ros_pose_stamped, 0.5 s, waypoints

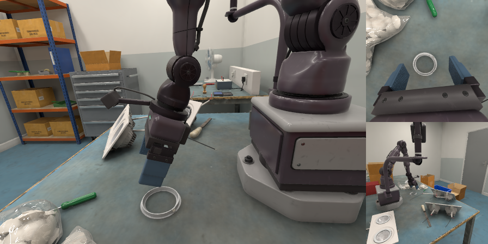R 303 73 89, 39 11 -92, 31 -95 2, 90. Camera 201 362 272, 11 -94 -33, -99 -10 -5
pose: {position: {x: 0.3029, y: 0.0733, z: 0.0894}, orientation: {x: -0.966, y: -0.157, z: -0.204, w: 0.023}}
gripper: {position: 0.0900}

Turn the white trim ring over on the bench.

pose: {position: {x: 0.2962, y: 0.0859, z: 0.0500}, orientation: {x: -0.957, y: -0.137, z: -0.254, w: 0.038}}
